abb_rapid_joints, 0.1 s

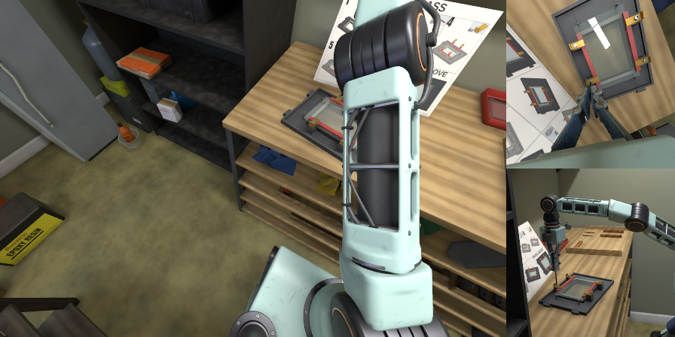R joints -37 54 -53 44 40 95 113, 632 203 1021, 0 0 -100, -94 34 0, 4. Torso joints 271. Base. Head 30 58. Camera -21 170 1393, 46 27 -85, 51 -86 0
MoveAbsJ [-37.0,53.6,-52.7,43.7,40.1,95.2,113.1], vmax, fine, tool0;
g_MoveTo 4.2;
Set_torso [271.3];
Set_base [0.0,0.0,0.0];
Set_head [30.4,58.1];

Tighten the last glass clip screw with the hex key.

MoveAbsJ [-37.3,53.4,-53.0,44.1,40.1,95.2,104.5], vmax, fine, tool0;
g_MoveTo 0.0;
Set_torso [269.2];
Set_base [0.0,-0.1,0.0];
